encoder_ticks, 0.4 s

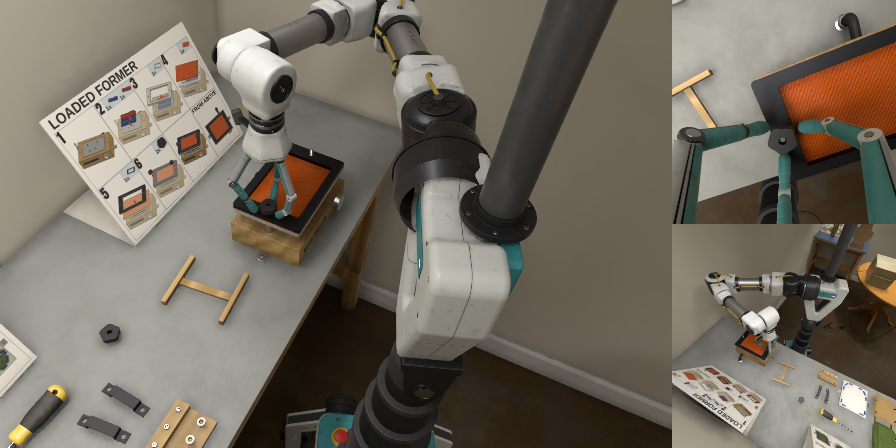R joints 80 83 -76 135 -89 93 33, 300 -283 133, -1 0 -100, -94 -33 1, 40, tips 0 -27 199, 23 13 199, -23 14 199. Torso joints 350. Base. Camera 186 442 930, -2 -66 -75, -99 -7 9
2958,2988,1188,3587,1032,3110,2424,40,0,-27,199,23,13,199,-23,14,199,350,0,0,2048

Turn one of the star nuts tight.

2935,2988,1215,3592,1027,3112,1702,41,0,-27,199,23,14,199,-23,14,199,350,0,0,2048
